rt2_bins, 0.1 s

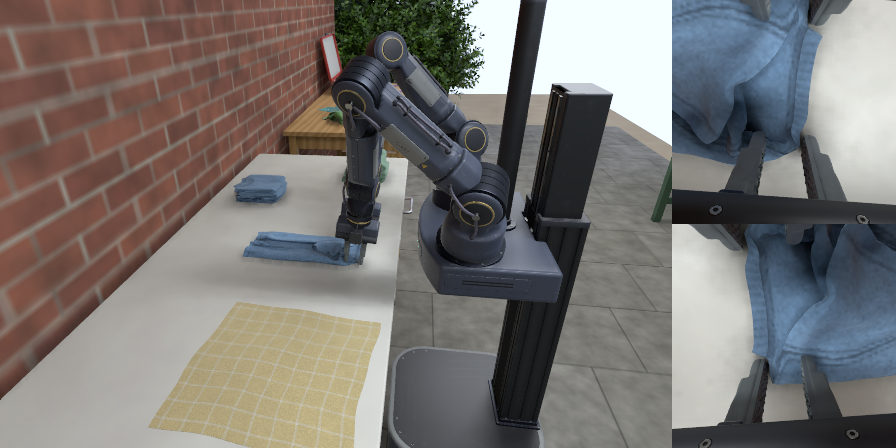R 356 -45 815, 12 7 -99, 99 -1 12, 28. L 351 62 816, 12 -6 -99, -99 0 -12, 30. Base. Camera 212 1088 1457, 16 -88 -46, -99 -16 -3

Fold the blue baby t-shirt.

0 130 128 128 128 128 128 209 130 128 128 128 127 128 196 128 128 128
